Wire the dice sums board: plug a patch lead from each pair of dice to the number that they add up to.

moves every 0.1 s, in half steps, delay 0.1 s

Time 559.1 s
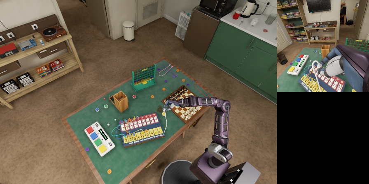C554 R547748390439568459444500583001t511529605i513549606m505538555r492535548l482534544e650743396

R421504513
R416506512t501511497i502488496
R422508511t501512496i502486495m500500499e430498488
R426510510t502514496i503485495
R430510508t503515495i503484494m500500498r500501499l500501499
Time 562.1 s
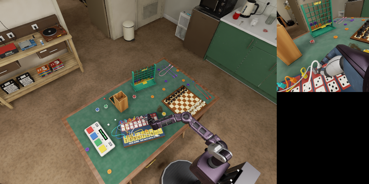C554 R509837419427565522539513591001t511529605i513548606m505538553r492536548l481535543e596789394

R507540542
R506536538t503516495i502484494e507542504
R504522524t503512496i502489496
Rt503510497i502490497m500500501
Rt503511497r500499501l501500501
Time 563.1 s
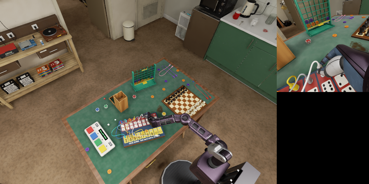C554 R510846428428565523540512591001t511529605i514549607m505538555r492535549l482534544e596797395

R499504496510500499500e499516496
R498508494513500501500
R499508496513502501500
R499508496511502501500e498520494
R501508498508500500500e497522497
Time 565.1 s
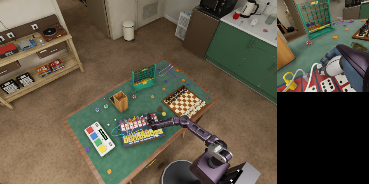C554 R509850427427562530540503591000t509531605i516546606m506538553r491536547l482535543e596805393

Rt506517494i500485494
hold
R500500500
R500490500
R499484498
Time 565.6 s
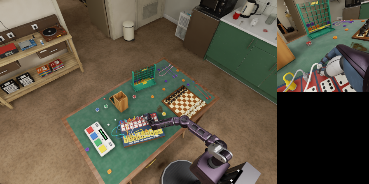C554 R510849428427562530540503591000t510530605i515548606m506538553r491536547l482535543e596805393

Rt506516495i501485494
Rt506512497i500488496
R501496498t506510497i500490496m500500501
Ri501490497r500500501
Rt502511497m500500502l500499501
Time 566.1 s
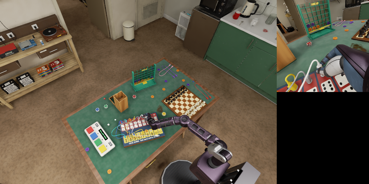C554 R510847427428562530540503591001t513529605i513549606m506538553r491536547l482535543e596804394

Rt500511497
hold
R499500498501500496500
R499500498502500491500
R501500496501500489500
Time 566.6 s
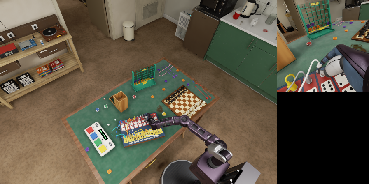C554 R510848428429563530541503591001t513529605i514549607m506538555r491536548l482534544e596803394

R500500494501500489500
R500502494
R499504496501500496500
R499506498
R499506498
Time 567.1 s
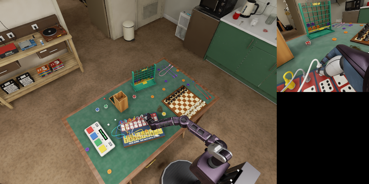C554 R510848427433567530541499591001t513529605i514549607m506538555r491536548l482534544e595803392

R501508498
R501508498
Rt500510497i501489496r500499501
Rt499512496i501487495
Rt499513496i502486495m500500499r500500499
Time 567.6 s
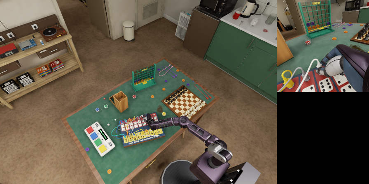C554 R510850427433567531541499591001t513529605i513549607m506538555r491535549l482534544e595804392

Rt500515495i503485495l500501499
Rt500517494i503484494m500500498
R499504498t500522491i503479491m500500499
R500510500t502530486i504471485
R500514500
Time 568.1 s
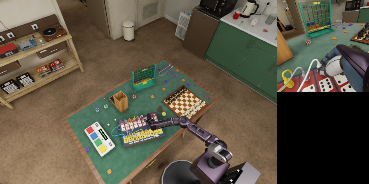C554 R510850427433567530541499591001t512530605i515548606m506538553r491536548l481535543e594804392

R500518500498500501500i505470484r500501499
R499518498
R499520496
R499524496
R497526495
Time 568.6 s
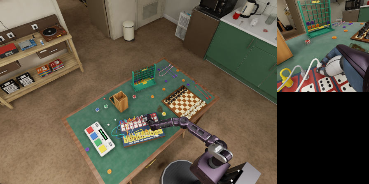C554 R510852427432567530541500591000t513530605i514548606m506538553r492536547l481535543e594806391

R497528495
hold
hold
R499510498497500497500t502529486m500500499
R500500500t501521492i503478491
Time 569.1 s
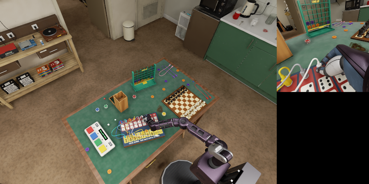C554 R510853427432567531541500591000t514530605i514548606m506538553r492536547l481535543e594807391

R500500500t500507498i501492498m500501500
Rt500499500i500501500m500500501
Rt500497500i499503500
Rt500495499i499505499
R499500498t499491499i498509498m500500502r500498502l501498502
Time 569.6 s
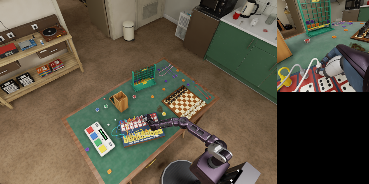C554 R510853427433568530541500591004t514527605i514551607m506538553r492536547l481535543e594806391

Rt499493499i499507498m500498504r500499502l500499502
Rt499497500i499503500m500499503r500498505l501499505
R501494498m500498504r500499503l500499504
R512478493i500499500m500500503l500500502e508480514
R522456488t500501500r500500502l500500501
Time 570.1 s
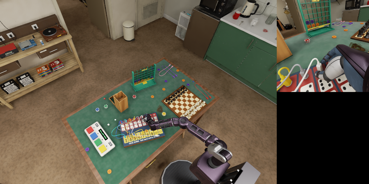C554 R510853427433568530541500591013t513521605i512558606m506536558r492534552l482533548e594806391

R524430489m500500502l501500501
R518414491l501499502
R509416494m500500502r500500502l500500501
R503430495l500500501e506458509
R499460498r500500502
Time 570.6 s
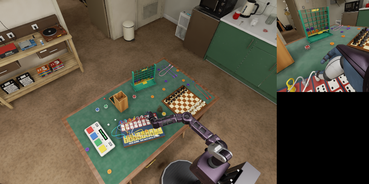C554 R514836425433568530541500591012t513522605i513557605m506536561r492534554l482533549e600797397

Rm499501501
hold
hold
Ri500499500
R515500502499498496500
R539502514499492490500
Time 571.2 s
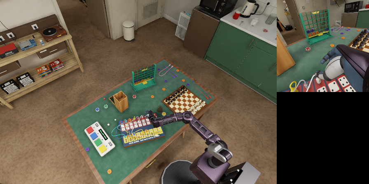C554 R514833425433568530541500591012t513522605i513557605m505536562r492534556l482533550e600793398

R570506531498484484500
R592508542496478478500
R606510546495476474500
R608510546495476472500
R607510544497476472500
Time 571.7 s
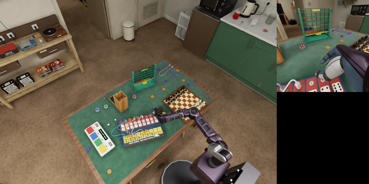C554 R533835434441578519527497596012t513522605i513557605m505537562r492534556l482533550e622791409

R608510546497476472500
R608512546495476472500e599468515
R608512546495476472500e591466509
R608510546495476472500e590472503
R608510546494476471500
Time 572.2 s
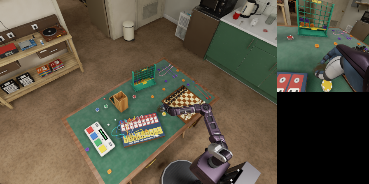C554 R557838443455589507508497600012t513522605i513557605m505537562r492534556l482533550e641786413

R596510541495478474500
R580506535496480478500
R553506521498486486500
R527502509500494492500
hold
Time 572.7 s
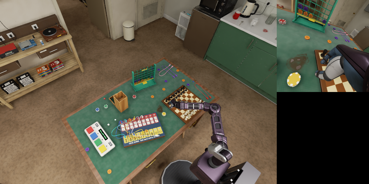C554 R578840452473596497491500600012t513522605i513557605m505537562r492534556l482533550e657785412

hold
hold
B500502499
B498508497
B496518494
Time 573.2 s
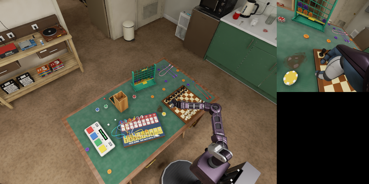C554 R580841453474597497490500600012t513522605i513557605m505537562r492534556l482533550e658785412

R497496495 B494528490
B493538487
B491546484
B490553482
B489559479
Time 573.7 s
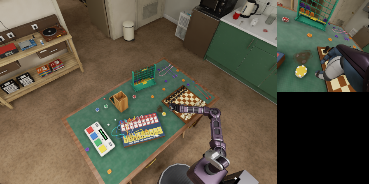C554 R576841442474597498494500600012t513522605i513557605m505537562r492534556l482533550e652785398

B488564478
B487569476
B487571475
B487572474
B487572475
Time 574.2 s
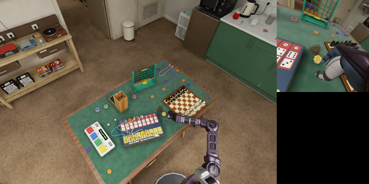C554 R566840420474597501502500600012t513522605i513557605m505537562r492534556l482533550e639785370

R499498498 B487570476
B487567477
B488562478
B489557480
B491549483
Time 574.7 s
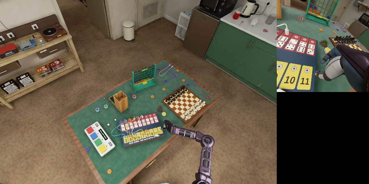C554 R555841397474597503511500599012t513522605i513557605m505537562r492534556l482533550e623785341

B492541486
B494532489
B495523492
B497513495
hold
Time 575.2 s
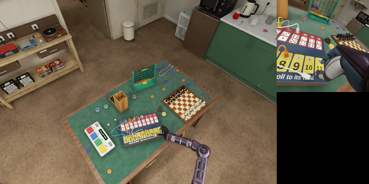C554 R547840384474597504516500599012t513522605i513557605m505537562r492534556l482533550e613785324

hold
hold
hold
hold
hold
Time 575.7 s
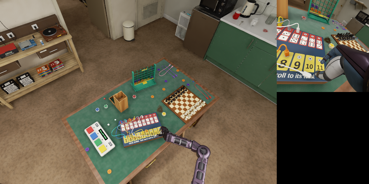C554 R547841384474597504516500599012t513522605i513557605m505537562r492534556l482533550e613785324

hold
R481518493500490500500
R465536487500482500500
R463552485500482500500
R476554488500488500500
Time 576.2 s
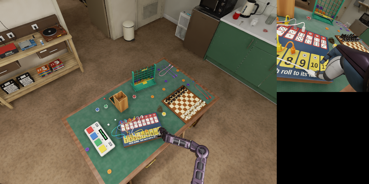C554 R543845382474597502509500600012t513522605i513557605m505537562r492534556l482533550e611786325

R490550492500494500500
R495540495
R498522499
hold
hold
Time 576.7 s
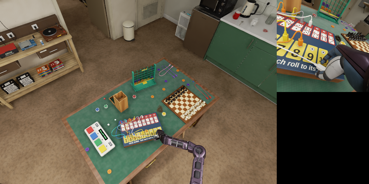C554 R541854381474597501505500600012t513521605i513557605m505537562r492534556l482533550e609792326

Ri500496500
hold
Ri500496500
Ri501495500
Ri501495500
Ri501494500
Ri500494500
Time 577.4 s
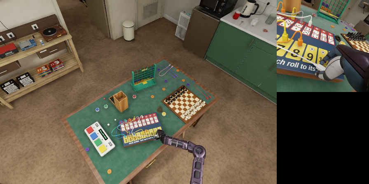C554 R541854381474597501505500600010t513521605i514552606m505537562r492534556l482533550e609792326

Ri500494500
Ri501493499
Rt500506499i501493498
Rt501512498i502490496m501500498r500500498l500500499
Rt501517495i502487494m501500497l501500498
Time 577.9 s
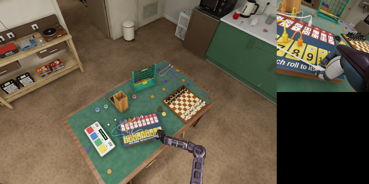C554 R541854381474597501505500600005t513522605i514544605m505537562r492534556l482533550e609792326

Rt501514496i502489495r500500497
Rt501509498i501493498m500500497l501500498
Rt501506499i501494498r500500498l500500498
Rm500500497r500500498l500500498
Rr500500498l500500498
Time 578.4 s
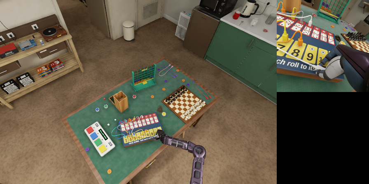C554 R541854381474597501505500600003t513524604i515545606m506537558r492534552l483533547e609792326

Rm500500498r500500498l500501499
R499492498500494500500
R501478498500486500500
R503472495502476499500
R502478493502468501500r500501499l500501499
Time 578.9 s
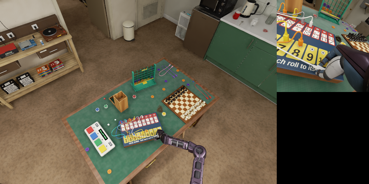C554 R541853381474597500501501600004t513524605i514545606m506537555r492534550l482534545e609791326

R502492491500464500500e518488491
R501498489500462500500e513490494
R501498489500462500500
R501498489500460500500
R502498491500462500500
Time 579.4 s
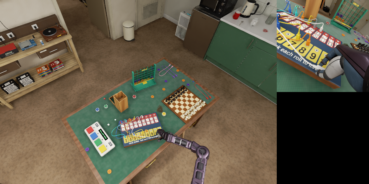C554 R542851379475597493472500596004t513524605i514544606m506537555r492535549l482535544e613789324

R502500491500464500500
R502508491500468500500
R500522494500474500500
R499524496500482500500t500503499i500497499
Rt499500500i500499500
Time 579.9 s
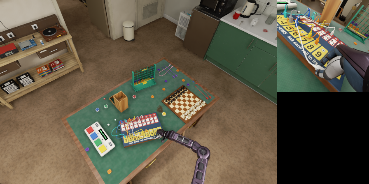C554 R543852378478597486447500585004t513524605i514544606m506537555r492535549l482535544e615790324

R499504498t500498500i500502500
Rt500496500i500504500
Rt500495500i499510499m500500502r500500502l500500501
Ri499511499m500500504r500498502l500500502
Rt499501500i498511499m500500504r500498503l500498504
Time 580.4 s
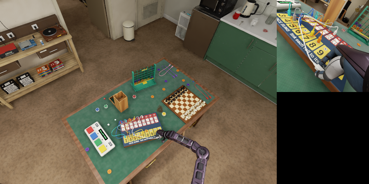C554 R543854378478597485444500583010t513520605i514549605m506537556r492535549l482535545e614792324

Rt500504500i499504500m500500504r500499503
R497498497503498495500t500505500i500499501r500500502l500500502
R497498497509498487500i500497501r500500502l500500501
R495498495517500477500m500500502l500500501
R494500493521500470500i500497500r500501502l501499502e479474508
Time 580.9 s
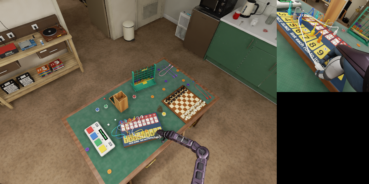C554 R543854378482597487443500582011t513523605i513557606m506537561r492533553l482534549e613791324

R494500493524500465500e475476509
R494500493524500465500e473482509
R497502495524500465500i500497499e470486510
R495502495524500465500
R495502495525500462500
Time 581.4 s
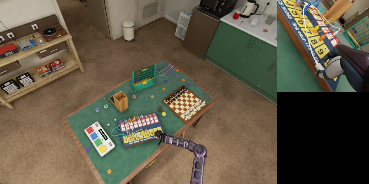C554 R542854377508600506443500582009t513523605i513555606m506536563r492534555l482533550e608786326

R495502495525500462500
R495502495525500462500
R495502495524500465500
R494502493524500465500i500501500
R494502493524500465500
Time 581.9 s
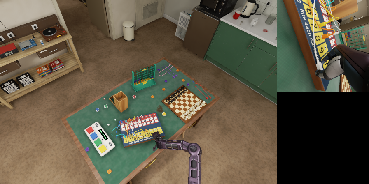C554 R542855377539588527443500582008t513523605i513553605m506536563r492534555l482533550e596785329

R494502493522500467500e442498507
R495504495519500472500i500501500e452498505
R497502497513500480500
hold
R499500498
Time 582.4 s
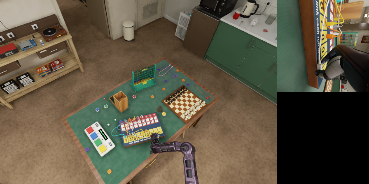C554 R542855377556573539443500582009t513524605i513554605m506537563r492534555l482533550e587785330

hold
Rt500506500i500497501
hold
Rt499506500i500496500
Rt500506500i501493500
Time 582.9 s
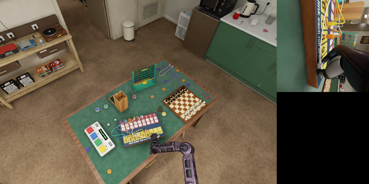C554 R542855377557572539443500582005t513527605i513554606m506537563r492534555l482533550e586785330

Rt500506499i501492499
Rt500505498i501493498m500500499l500500499
Rt501509496i502489495m500500498r500500498l500500498
Rt502514494i503484493m500500497
Rr500500497l501500498
